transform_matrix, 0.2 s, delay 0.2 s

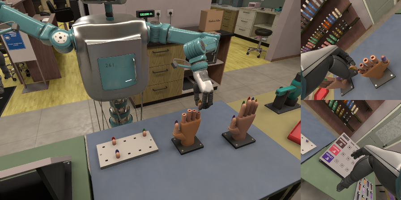R 375 -426 1157, 0 0 -100, 100 0 0, 96, tips 15 -12 123, 21 106 124, 4 106 125. L 568 232 1012, 1 0 -100, -100 -1 -1, 12, tips 15 -30 124, 21 -58 125, 4 -55 125. Base. Camera 1043 -162 1431, -78 30 -56, 36 93 -1
right matrix: -0.001 1.000 0.000 0.375 1.000 0.001 0.000 -0.426 0.000 0.000 -1.000 1.157; gripper: 0.096; thumb: 0.015 -0.012 0.123; index: 0.021 0.106 0.124; middle: 0.004 0.106 0.125
left matrix: 0.015 -1.000 0.005 0.568 -1.000 -0.015 0.000 0.232 0.000 -0.005 -1.000 1.012; gripper: 0.012; thumb: 0.015 -0.030 0.124; index: 0.021 -0.058 0.125; middle: 0.004 -0.055 0.125
base: 0.000 0.000 0.000

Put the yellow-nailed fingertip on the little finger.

left matrix: 0.015 -1.000 0.004 0.568 -1.000 -0.015 0.000 0.232 0.000 -0.004 -1.000 1.001; gripper: 0.000; thumb: 0.016 -0.034 0.123; index: 0.021 -0.056 0.124; middle: 0.004 -0.054 0.125
